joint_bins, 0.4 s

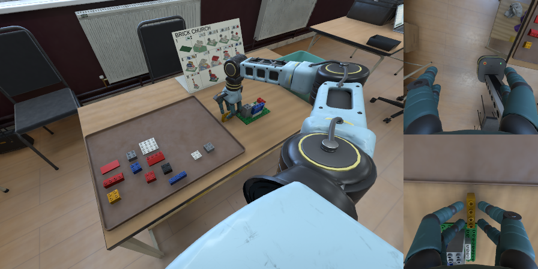R joints 76 84 -89 84 89 -77 10, 424 -532 45, 0 -1 -100, 99 -17 0, 23, tips 19 -19 131, 19 20 131, -19 20 131, -19 -19 131. L joints 142 71 -116 107 -67 108 -54, 397 338 315, 0 0 -100, 0 -100 0, 112, tips 19 66 131, 19 -66 131, -19 -66 131, -19 66 131. Torso joints 660. Head -44 50. Camera 108 -54 556, 46 -45 -77, -70 -72 0

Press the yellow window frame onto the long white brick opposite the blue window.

128 128 128 128 128 128 128 26 128 132 128 128 124 128 128 124 128 128 131 128 128 128 128 128 128 128 128 255 128 128 128 128 128 128 128 128 128 128 128 128 128 128 128
